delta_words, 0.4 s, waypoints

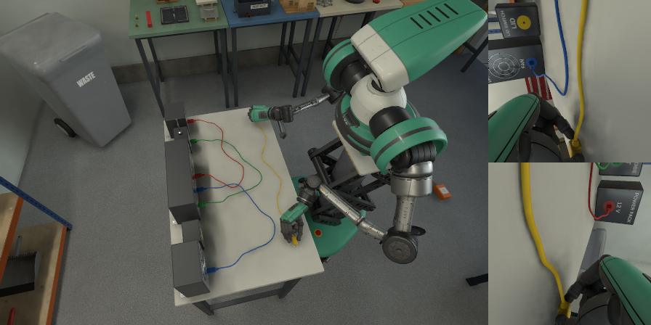R 52 970 944, -18 60 78, -98 -1 -22, 6, tips 15 31 124, 16 60 126, 6 44 74, -10 40 66, -21 39 59. L 182 970 316, 16 60 -78, 98 -1 20, 10, tips 15 -29 124, 15 -65 125, 6 -43 74, -10 -40 66, -22 -39 60. Base. Camera 1801, 0 83 56, 100 0 0

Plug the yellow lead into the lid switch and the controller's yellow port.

R up 2 away 2 close 6t501511496i502488496m500500497r500500497l500500498 L right 1 up 2 near 2 tipaway 0 close 8t500496501i501507500m500500500r500500500l501500499 B500500500
